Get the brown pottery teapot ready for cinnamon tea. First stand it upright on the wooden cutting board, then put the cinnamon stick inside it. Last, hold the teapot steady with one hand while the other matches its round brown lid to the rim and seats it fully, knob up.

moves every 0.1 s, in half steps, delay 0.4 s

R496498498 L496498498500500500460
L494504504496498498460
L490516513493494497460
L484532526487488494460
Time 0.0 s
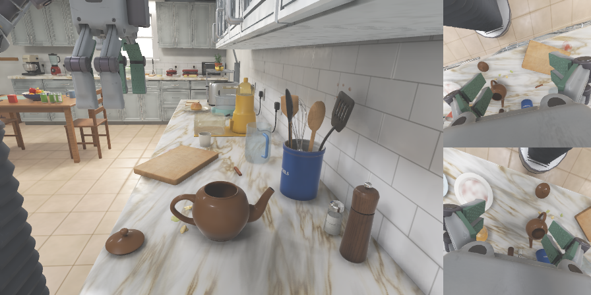C520 R467514338500600499495501600112e406472260 L428496443500600500495500600112e343440499

R497496501 L478550534481484494468e465564554
L479558537477482492500e453566551
L483558534475480491500e453570545
L486554527477482492500
L492542514485486495500
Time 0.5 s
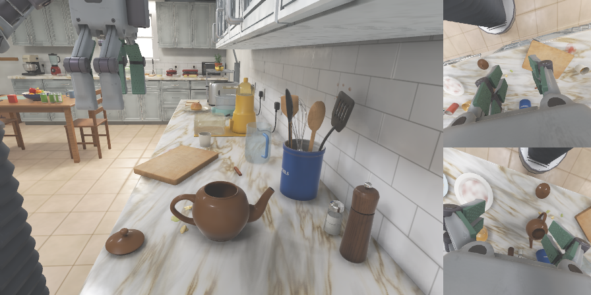C520 R467514338500600499495501600112e405472259 L425504448504599490487510599045e337450508

L499528508489490495500
L500522504491492496500e495556520
L498524504492492499500e498558519
L496524505492492499500e492542512
L503534503487488494500e482524505
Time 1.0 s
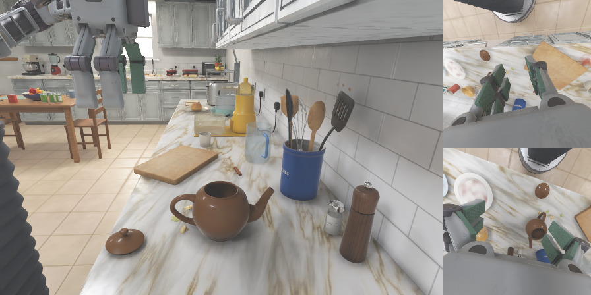C520 R467514339500600499495501600112e406472260 L423517455513595473474530592042e327470518

L512548497482484492500e480506500
L525558487479482493500e497510503
L544560471479482493500
L556556457482484492500
L552540458485490493500
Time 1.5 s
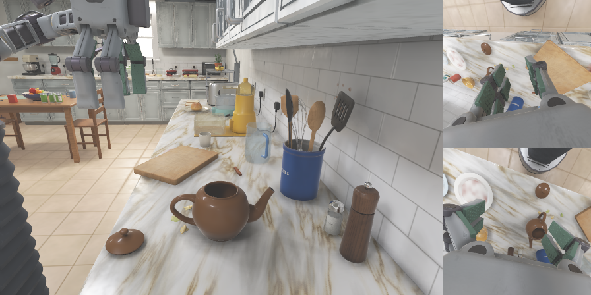C520 R467514339500600499495501600112e406472260 L426527456521590463466542584042e323479521

L540522465491492496500
L532514468495494498500e551616499
L533512466495494498500e554602492
L540512459495496496500e565592483
L546512451497498497500e575592475
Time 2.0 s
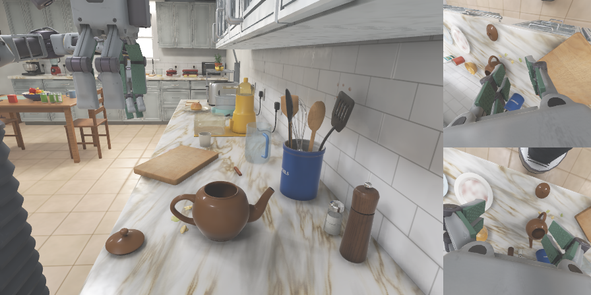C520 R467514339500600499495501600112e406472260 L439540447530583452459556572042e333498524

L552510447496496498500e578582467
L559510441496496498500e584574459
L564510437
L565510433499498497500
L570508428
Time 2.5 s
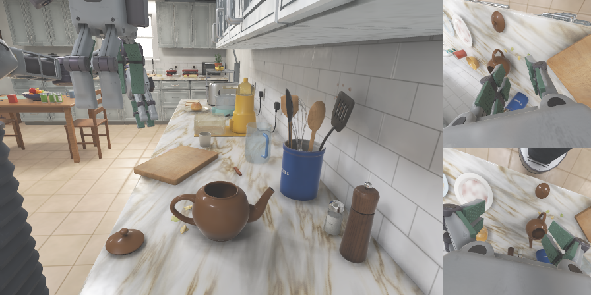C520 R467514338500600499495501600112e405472260 L451545436533580450458560568042e350522519

L572510427496496498500
L575510426
L574510428497496497500
L574510428
L573512430497498497500
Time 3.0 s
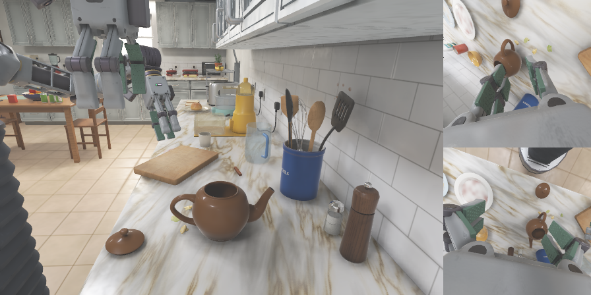C520 R467514338500600499495501600112e405472260 L470548417534579449457561566042e374536503

L573516430
L568526432496496498500
L561532438
L544534456499498497500
L525532474
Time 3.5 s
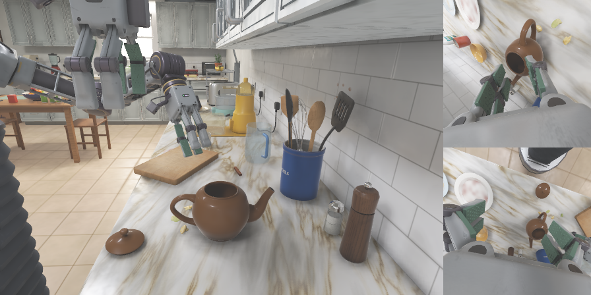C520 R467514338500600499495501600112e405472259 L491552397535578448456563564042e393539484

L509520491
hold
hold
hold
hold
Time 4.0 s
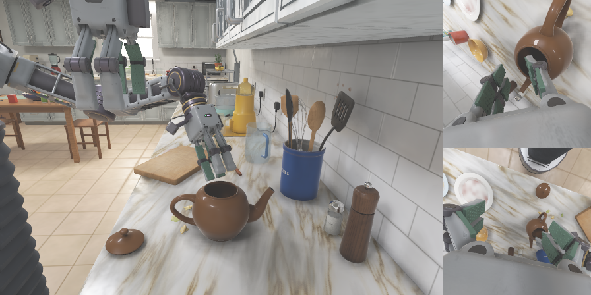C520 R467514338500600499495501600112e405472259 L502561385536577448456564563042e400541472

hold
L497496501
L497494503
hold
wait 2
L505510494500500500497
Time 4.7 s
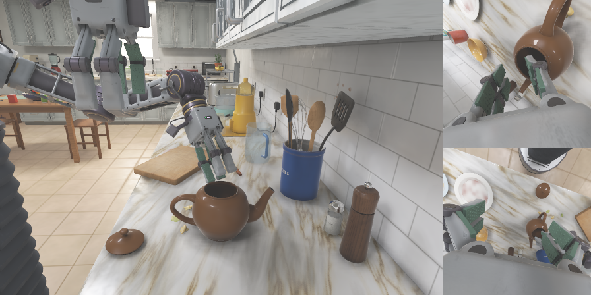C520 R467514338500600499495501600112e405472259 L502561386537577448456564563042e400541472

L514522484
L520532476
L521538472
L519542471
L517540472
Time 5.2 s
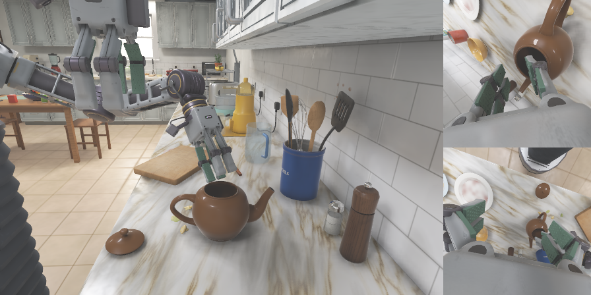C520 R467514338500600499495501600112e405472259 L503562386537577448456564563039e400541472

L513532475
L511526481
L505512489
L499502497
hold
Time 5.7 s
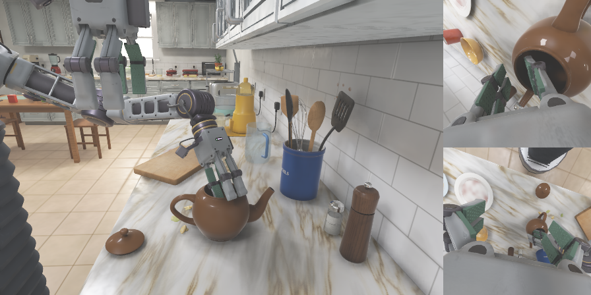C520 R467514338500600499495501600112e405472259 L509573378536577447456564563039e403542463

L497496503500500500461
hold
hold
hold
hold
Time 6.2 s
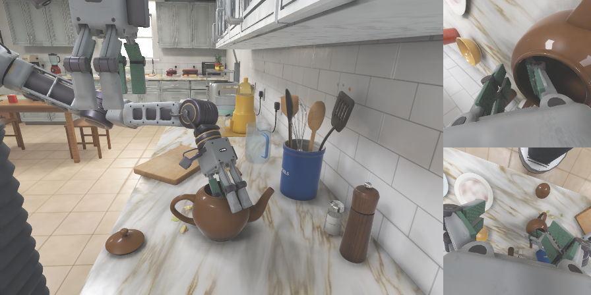C520 R467514338500600499495501600112e405472259 L511577375537577448456564563039e404543459

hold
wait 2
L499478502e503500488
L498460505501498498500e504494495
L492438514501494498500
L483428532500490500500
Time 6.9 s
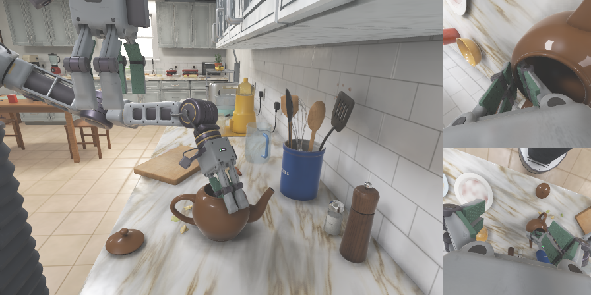C520 R467514338500600499495501600112e405472259 L511577375537577447456564563012e404543459

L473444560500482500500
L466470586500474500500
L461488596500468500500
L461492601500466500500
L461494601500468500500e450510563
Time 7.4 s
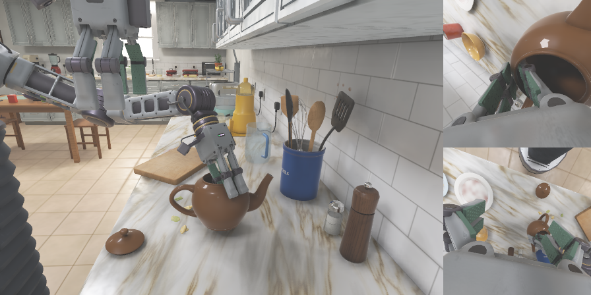C520 R467514338500600499495501600112e405472259 L510567378539576449453564560017e403541463

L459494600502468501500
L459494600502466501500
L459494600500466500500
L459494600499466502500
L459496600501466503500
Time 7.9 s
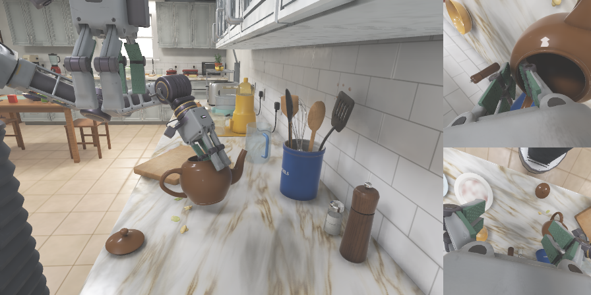C520 R467514338500600499495501600112e405473259 L499564407554576464437565542018e387544487

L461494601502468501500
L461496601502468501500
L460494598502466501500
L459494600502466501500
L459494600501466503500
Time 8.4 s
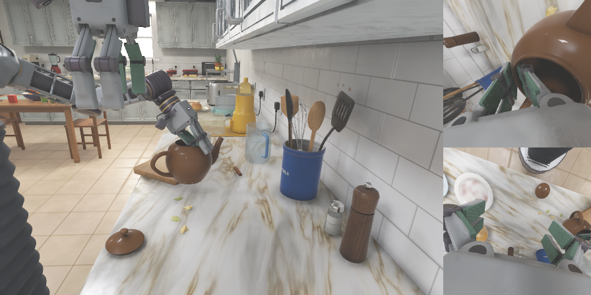C520 R467514338500600499495501600112e405472259 L489564434562576482426565520012e370540503

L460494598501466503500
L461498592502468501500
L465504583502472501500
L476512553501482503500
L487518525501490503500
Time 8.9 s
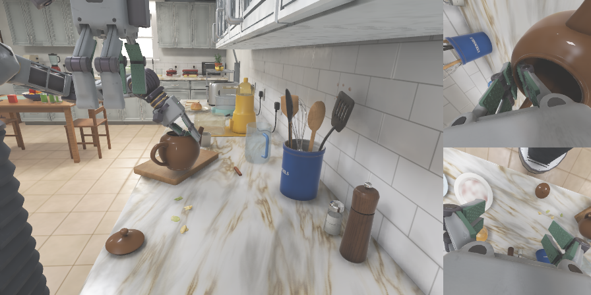C520 R467514339500600499495501600112e405472259 L479564462565576503424565496012e355531514

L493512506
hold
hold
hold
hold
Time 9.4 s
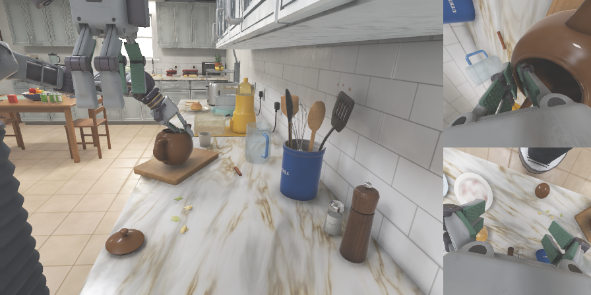C520 R467514339500600499495501600112e405473259 L473568477563576515426565482012e348526518

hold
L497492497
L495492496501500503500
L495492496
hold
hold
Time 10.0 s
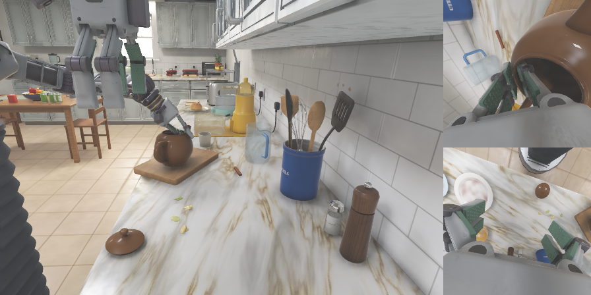C520 R467514339500600499495501600112e405472259 L473569477563576515426565482012e348526518

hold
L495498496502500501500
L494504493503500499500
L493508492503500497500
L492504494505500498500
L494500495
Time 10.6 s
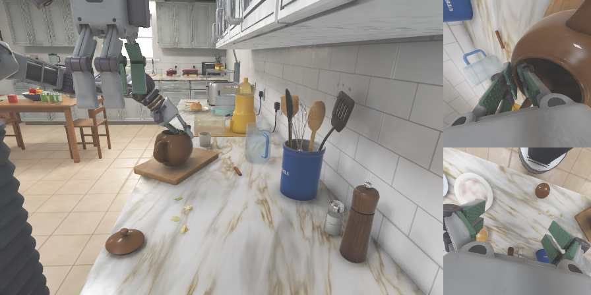C520 R467514339500600499495501600112e405472259 L473568477563576515426564482012e348527518

L497498497500500500524
hold
L496496498500500500500
hold
hold
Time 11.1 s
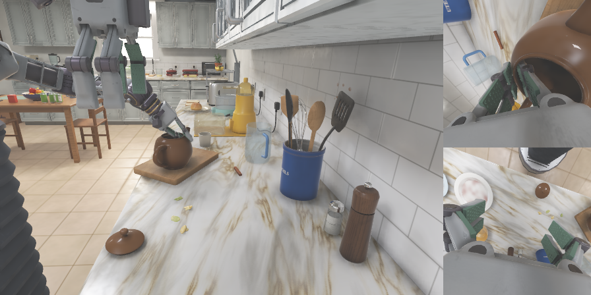C520 R467514339500600499495501600112e405472259 L472571476564575517427567485012e348527518

hold
hold
hold
L486484496
L473468492
L456446487
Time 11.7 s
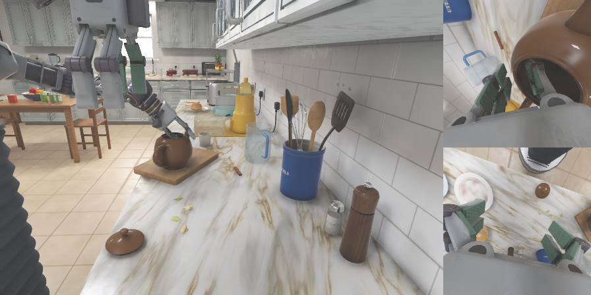C520 R467514338500600499495501600112e406473260 L472571476564575517427567484036e348527518

L444432484
L448430488497500501500
L466440498494500504514
L502450514487500505500
L537464530479498508500
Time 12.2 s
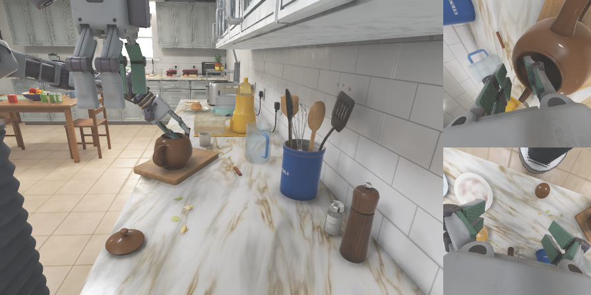C520 R467514339500600499495501600112e406472260 L463561474565574517427567485036e343518521

L563480535471498511500
L576494532466498513500
L581508525466498513500
L581520515466498511500
L577532504466498511500
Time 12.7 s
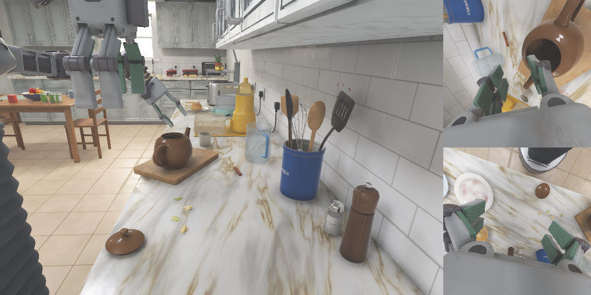C520 R467514338500600499495501600112e406473260 L465550477561579508424561476050e341513522

L575538499468498512500
L572542495471498511500
L569544494474498508500
L562544493474498508500
L555540494477498507500
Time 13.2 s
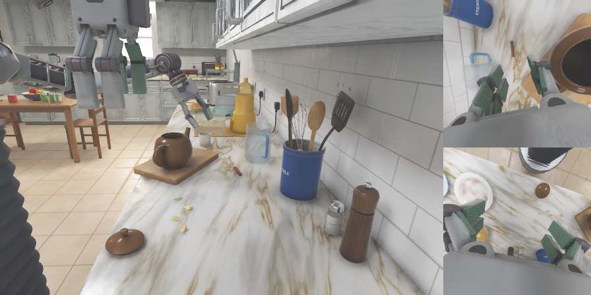C520 R467514339500600499495501600112e405473259 L490557482549585478417536457050e364532511

L549536494481496507500
L545536494484496506500
L538538493487498505500
L529540493489498504500
L527540494490498502500
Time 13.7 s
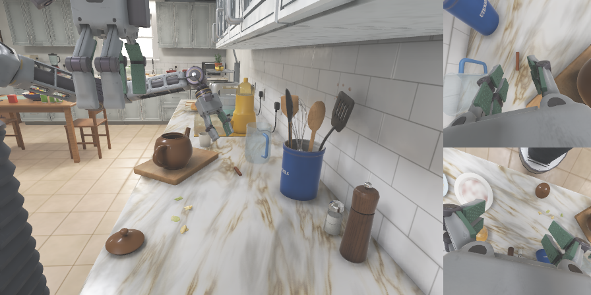C520 R467514339500600499495501600112e405472259 L507569481541581458415517450050e383536497

L521538496493498501500
L511538494497498501500
L502530495
hold
L496498498500500500500
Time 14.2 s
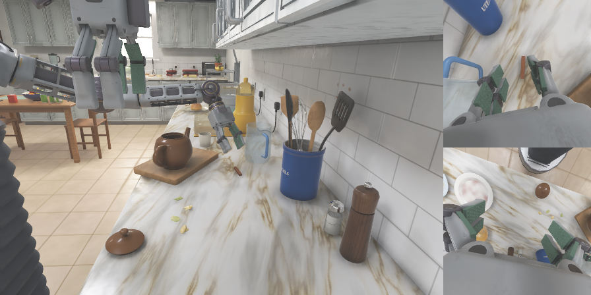C520 R467514338500600499495501600112e405472259 L517580479539576448415507448050e395534485

hold
hold
hold
L498504490500500500480
L500514485
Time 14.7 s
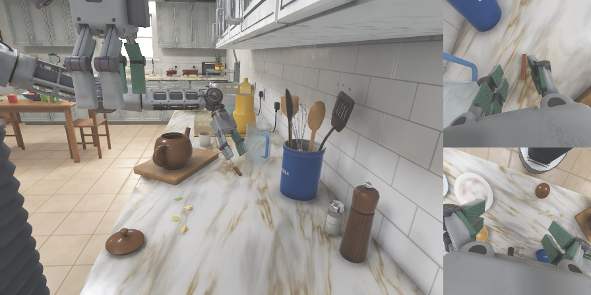C520 R467514338500600499495501600112e405472259 L518585479538576448415507447050e397534482

L500524480
L500528480503498499500
L498526484
L497520492
hold
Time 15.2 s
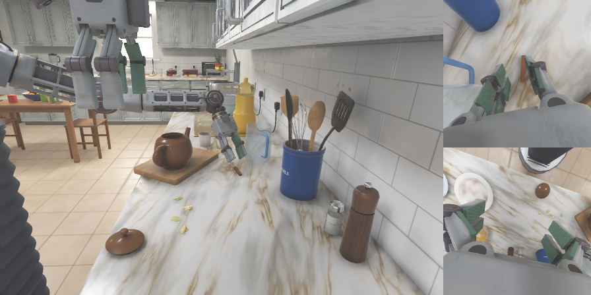C520 R467514338500600499495501600112e405472259 L519589476538576448415506447030e398534480

L495500498
hold
L495496498500500500477
L495494498
hold
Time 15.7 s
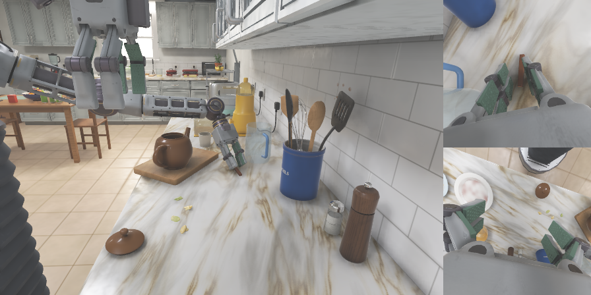C520 R467514338500600499495501600112e405472259 L519594475539577449416507447030e399536478

hold
hold
hold
hold
hold
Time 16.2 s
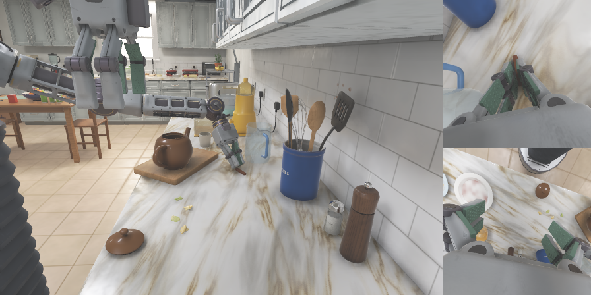C520 R467514338500600499495501600112e405472259 L519594475539577449416507447010e399535478

hold
hold
L493496497
L491496496
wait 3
L492480499502502501500
L487460499504504502500
L473446497508508501500e485502519
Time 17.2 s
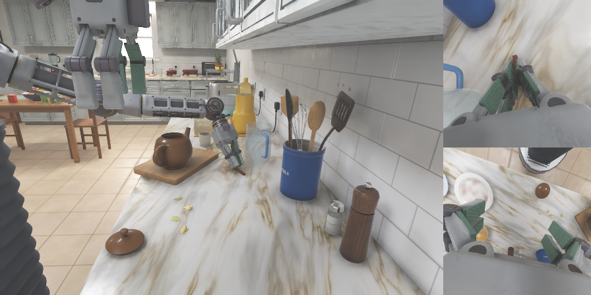C520 R467514338500600499495501600112e405472259 L519594474539577449416507447010e398536479

L457440494514514502500
L447436496518518504500
L439430494522522505500
L433426494525526507500
L430426495525526507500
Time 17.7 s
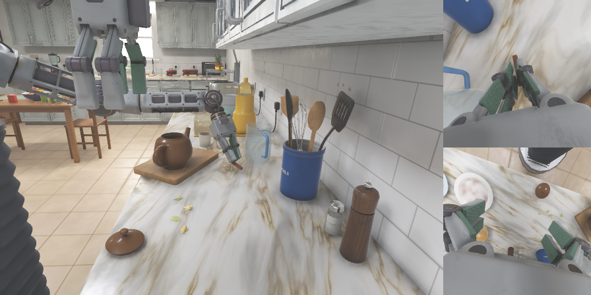C520 R467514338500600499495501600112e405472259 L514584474534581452412509453010e393537485

L430424495525526507500
L430426495527526508500
L430428495527526508500
L425434495525528507500
L424440494525528507500
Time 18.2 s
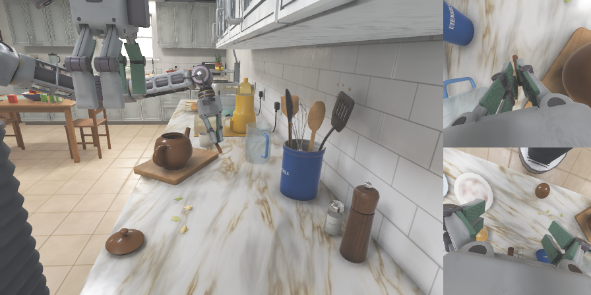C520 R467514338500600499495501600112e405472259 L496566473521592466404513476010e384533498

L422450493527526508500e486482518
L419458494527526508500e483480519
L418472496525524509500e475468526
L425484497521522507500e473470525
L441496495515516505500
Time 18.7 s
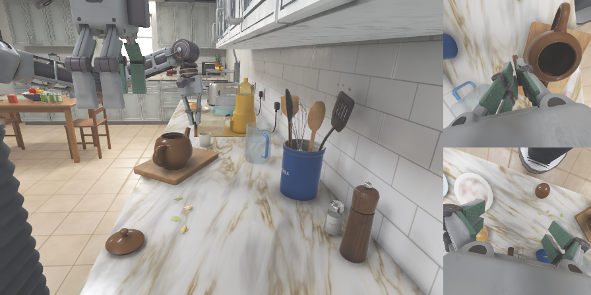C520 R467514338500600499495501600112e405472259 L476550472510599488401511503010e377526506

L462498496509510504500
L484498497
hold
hold
L496496498
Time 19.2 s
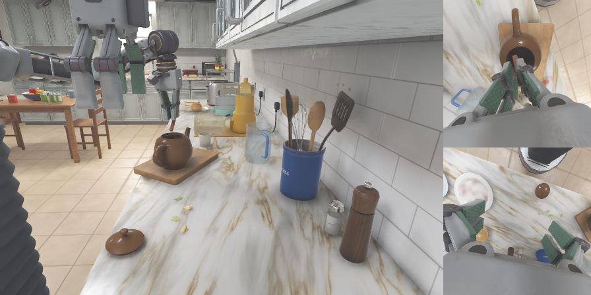C520 R467514338500600499495501600112e405472259 L459547472505600504402504521010e369520512

L496502498
L497514501
L499530502
L499544502
L499552502500502500500
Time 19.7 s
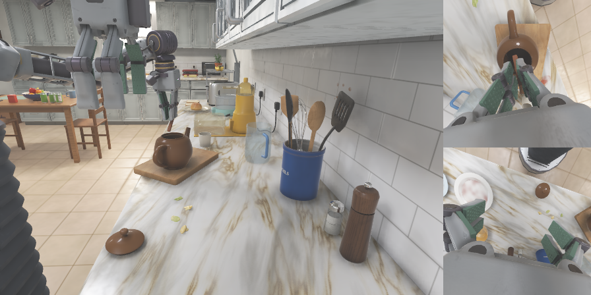C520 R467514338500600499495501600112e405472259 L459548472505600504402504522010e369520512

L499554502
L500550500
L500550500
L500546500
L498538499
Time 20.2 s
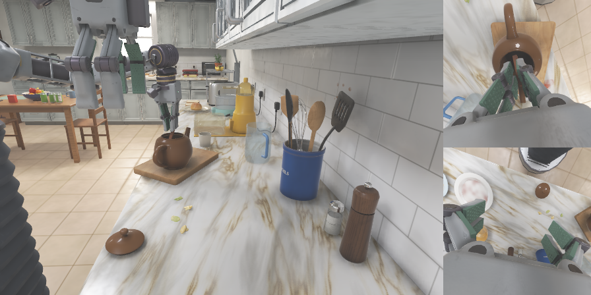C520 R467514338500600499495501600112e405472259 L459560473504600504403503523010e367523512

L498522499
L498508499
L498498499501500498508
hold
hold
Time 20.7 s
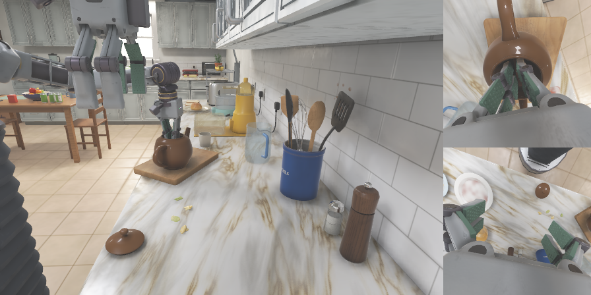C520 R467514338500600499495501600112e405472259 L460572473504600504403503523010e366526512

hold
hold
hold
hold
hold
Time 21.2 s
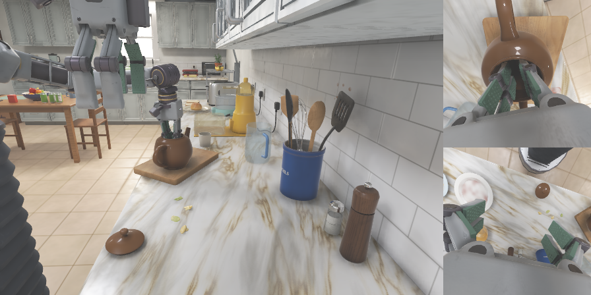C520 R467514338500600499495501600112e405472259 L460573473505600504403504523018e365526512

L501496498
hold
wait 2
L496478498
L495454496
L493428490
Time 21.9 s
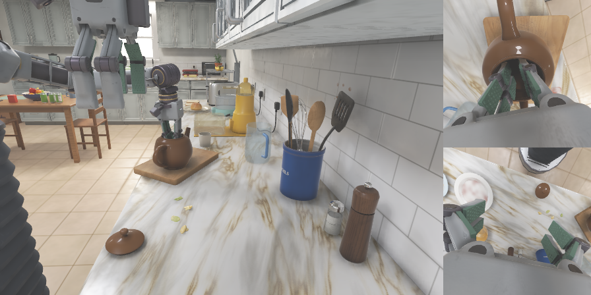C520 R467514338500600499495501600112e405472259 L461573473505600504403504523018e366526512

L490412482499498502540
L482414457499498502540
L477426428497496501540e535488485
L472436411495496502534e536472488
L470438405495496502500e537454490
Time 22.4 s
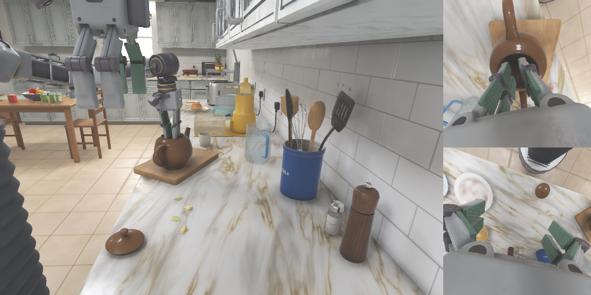C520 R467514339500600499495501600112e405472259 L459559471505600504403504522019e368523512

L468440405495496502500e542458484
L469444403495494502500e544460480
L472454397495494502500e548454476
L475466394494496504500e552472468
L479486392492496503500e556482459
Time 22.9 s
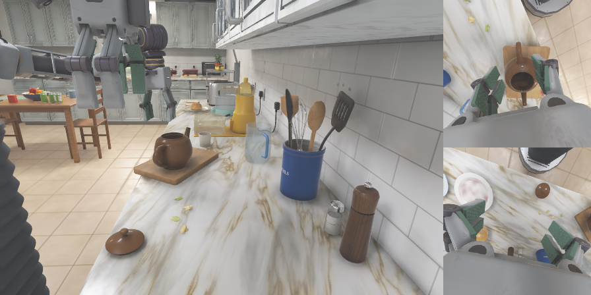C520 R467514338500600499495501600112e405472259 L452541449504600501402503518065e376514510

L484506390492494503500e551488459
L488528394493494501500e552502453
L493542398493494501500
L496564406493494501500
L504570414493496501500
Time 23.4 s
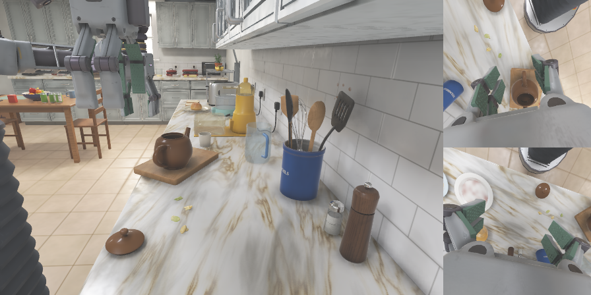C520 R467515338500600499495501600112e406472259 L446536421501600496401502513065e389507501

L504574418493496501500
L503576420494496499500
L505578421496496500500
L505578421496496500500
L504580427494496499500
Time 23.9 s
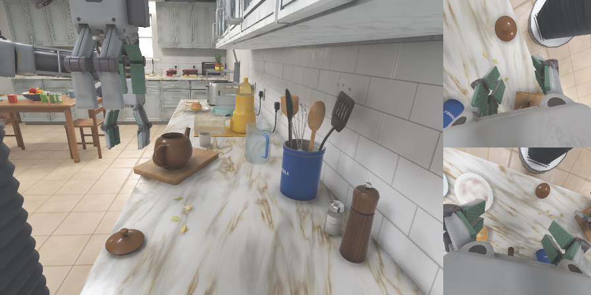C520 R467514338500600499495501600112e405472259 L447552395499600491400500508065e400514488

L504578438494496499500
L502566461
L498548484
L499524497
hold
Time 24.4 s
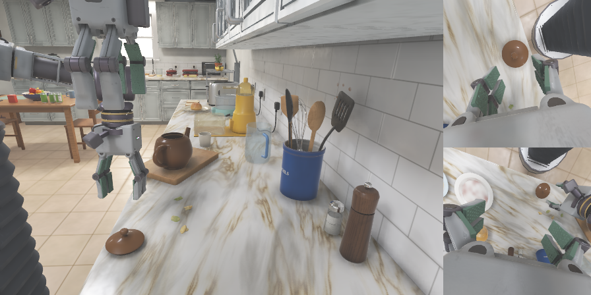C520 R467514338500600499495501600112e405472259 L448574375499599487400499504065e406524474

hold
hold
hold
hold
hold
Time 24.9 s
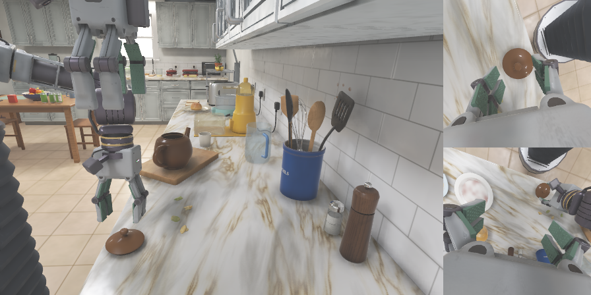C520 R467514338500600499495501600112e405472259 L449581373499599487400500504065e406527472

L498500504
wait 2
L497496501
hold
L497502501500500500475
L497512501
L496524500
L496534498498500499500
